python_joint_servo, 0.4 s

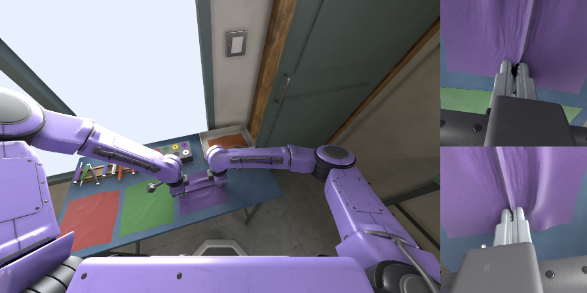R joints 77 20 81 101 -76 -95 7, 410 6 13, 0 0 -100, 97 26 0, 2. L joints 125 26 26 126 -75 -42 15, 368 169 14, 0 -1 -100, -97 -26 0, 8. Torso joints 743. Base. Head 0 52. Camera 124 0 652, 62 0 -79, 0 -100 0
right.servo_j([1.341, 0.345, 1.417, 1.758, -1.331, -1.660, 0.123])
right.gripper.move(0.002)
left.servo_j([2.186, 0.456, 0.459, 2.206, -1.301, -0.727, 0.262])
left.gripper.move(0.008)
torso.move(0.743)
base.move(0.000, 0.000, 0.000)
head.move(0.000, 0.908)

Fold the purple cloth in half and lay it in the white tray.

right.servo_j([1.392, 0.355, 1.440, 1.794, -1.260, -1.709, 0.157])
right.gripper.move(0.001)
left.servo_j([2.268, 0.482, 0.474, 2.244, -1.200, -0.786, 0.221])
left.gripper.move(0.000)
head.move(-0.003, 0.910)
